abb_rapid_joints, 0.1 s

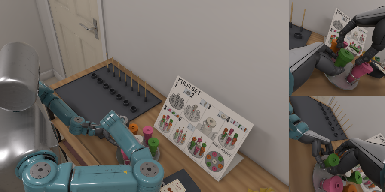R joints 88 28 -93 122 50 -66 57, 407 2 124, 0 -1 -100, 72 69 -1, 55, tips 15 12 125, 21 82 125, 4 81 125. L joints 31 41 -76 121 144 42 -26, 409 7 67, 28 -90 -34, -96 -29 0, 16, tips 16 -26 124, 17 -68 126, 6 -44 63. Torso joints 338. Base. Camera 99 -749 1083, 37 65 -67, 87 -49 1
T_ROB_R: MoveAbsJ [87.7,28.2,-93.4,121.9,49.5,-66.2,57.5], vmax, fine, tool0;
T_ROB_R: g_MoveTo 54.9;
T_ROB_R: Set_thumb [15.2,11.8,124.6];
T_ROB_R: Set_index [21.2,81.9,125.4];
T_ROB_R: Set_middle [3.6,81.4,125.2];
T_ROB_L: MoveAbsJ [30.8,41.3,-75.6,121.2,144.2,42.1,-25.7], vmax, fine, tool0;
T_ROB_L: g_MoveTo 15.5;
T_ROB_L: Set_thumb [15.8,-25.6,124.5];
T_ROB_L: Set_index [16.7,-67.9,125.8];
T_ROB_L: Set_middle [6.2,-44.4,63.0];
Set_torso [338.1];
Set_base [0.0,0.0,0.0];

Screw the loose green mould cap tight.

T_ROB_R: MoveAbsJ [90.2,31.4,-95.0,115.7,68.5,-50.5,23.1], vmax, fine, tool0;
T_ROB_R: Set_thumb [15.2,11.9,124.6];
T_ROB_R: Set_index [21.8,82.6,125.3];
T_ROB_L: MoveAbsJ [30.8,41.3,-75.6,121.1,144.2,42.0,-25.6], vmax, fine, tool0;
T_ROB_L: g_MoveTo 0.7;
T_ROB_L: Set_thumb [17.1,-49.3,117.3];
T_ROB_L: Set_index [19.1,-44.2,117.7];
T_ROB_L: Set_middle [6.2,-44.0,63.2];
Set_base [-0.2,0.1,0.0];
